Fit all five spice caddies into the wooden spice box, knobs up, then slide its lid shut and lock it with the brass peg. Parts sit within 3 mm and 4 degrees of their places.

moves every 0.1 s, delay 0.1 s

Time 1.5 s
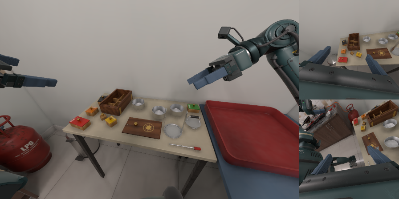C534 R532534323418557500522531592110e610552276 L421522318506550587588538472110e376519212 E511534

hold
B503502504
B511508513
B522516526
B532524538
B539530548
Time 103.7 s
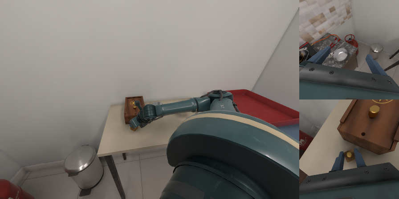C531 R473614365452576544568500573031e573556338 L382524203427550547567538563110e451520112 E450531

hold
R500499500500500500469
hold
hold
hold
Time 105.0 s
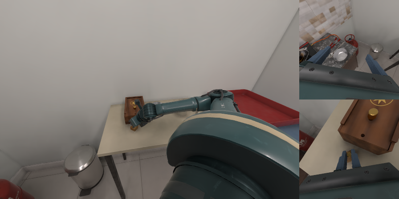C531 R474611365453576544569500573014e574555338 L382524203427550547567538563110e451520112 E450531

R501462503500505500500
R501456508500509500500
R502465523500513500500
R503481536500515500500
R503496535500512500500
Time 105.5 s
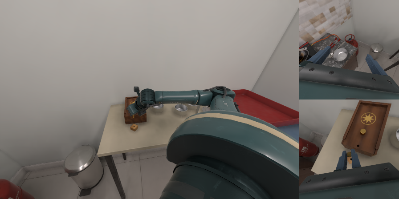C531 R474593370459576550577500563014e572553339 L382524203427550547567538563110e451520112 E450531

R502505523501508500500e493505503
R502508512501504500500
R501507504
hold
hold
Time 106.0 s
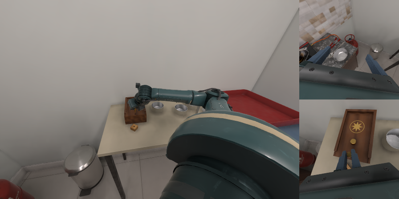C531 R475594381465576555585500553014e569556340 L382524203427550547567538563110e451520112 E450531

hold
R500501500
R500503500
R500505500500501500500
R500506499
R500506499
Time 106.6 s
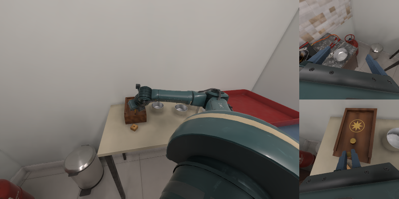C531 R475595380466576555585500553014e569557340 L382524203427550547567538563110e451520112 E450531

R500505500
R500505500
R500505500
R500506500
R500505500
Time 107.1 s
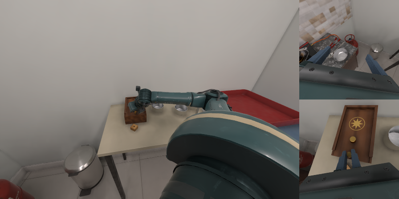C531 R475598380466576555585500552014e569557340 L382524203427550547567538563110e451520112 E450531

R500505500
R500505500
R500505500
R500505500
R500505500
